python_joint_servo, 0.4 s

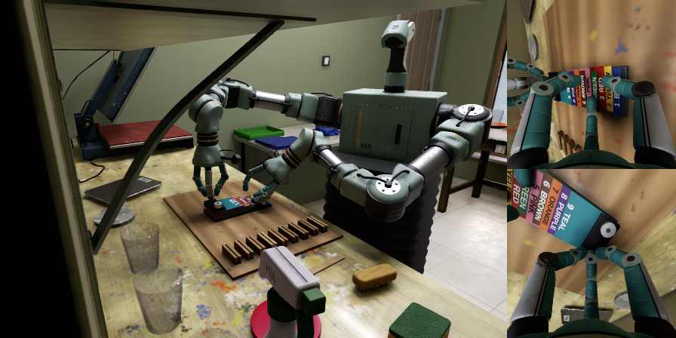R joints 109 53 -111 94 -110 101 -156, 510 -347 75, 0 0 -100, 95 -30 0, 16, tips 0 -16 146, 13 7 146, -14 8 146. L joints 66 -13 -81 106 63 -101 137, 386 -286 46, 43 -57 -70, -89 -11 -45, 36, tips 0 26 146, 23 -13 146, -23 -13 146. Torso joints 352. Base. Camera 1116 298 445, -74 -59 -32, -62 78 -1
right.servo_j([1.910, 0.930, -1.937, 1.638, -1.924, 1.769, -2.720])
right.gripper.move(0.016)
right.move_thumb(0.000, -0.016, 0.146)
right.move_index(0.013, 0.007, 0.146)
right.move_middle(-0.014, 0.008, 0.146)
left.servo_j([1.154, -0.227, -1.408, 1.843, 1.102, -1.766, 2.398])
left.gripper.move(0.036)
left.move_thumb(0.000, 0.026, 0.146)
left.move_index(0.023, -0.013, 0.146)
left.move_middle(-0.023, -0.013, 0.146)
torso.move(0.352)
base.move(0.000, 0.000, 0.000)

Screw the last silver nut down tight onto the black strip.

right.servo_j([1.902, 0.931, -1.936, 1.635, -1.924, 1.762, -2.712])
right.gripper.move(0.001)
right.move_thumb(0.000, -0.008, 0.142)
right.move_index(0.004, 0.003, 0.141)
right.move_middle(-0.002, 0.000, 0.139)
left.servo_j([1.143, -0.226, -1.420, 1.829, 1.094, -1.752, 2.385])
left.gripper.move(0.051)
left.move_thumb(0.000, 0.036, 0.150)
left.move_index(0.023, -0.014, 0.146)
left.move_middle(-0.036, -0.011, 0.149)
